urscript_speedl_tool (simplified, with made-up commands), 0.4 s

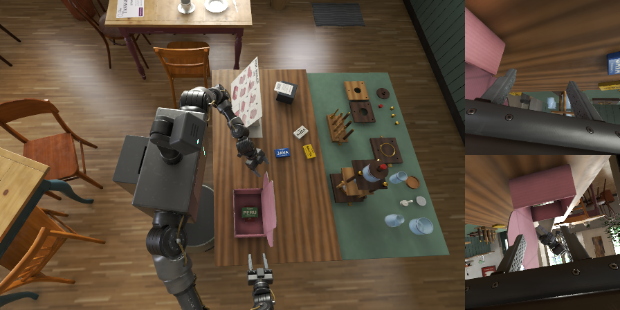R 171 1294 10, -4 50 87, -100 0 -5, 56. L 230 1361 477, 55 77 -33, 56 -5 83, 82. Base. Camera 2249, 4 92 38, 100 -4 0

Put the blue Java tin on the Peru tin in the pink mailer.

right: speedl(in_tool([0.000, 0.000, 0.000, 0.00, 0.00, 0.00]), a=5)
right: rq_move(125)
left: speedl(in_tool([-0.003, 0.229, 0.069, -0.60, 0.10, -0.64]), a=5)
left: rq_move(65)
set_base([0.000, 0.000, 0.000])
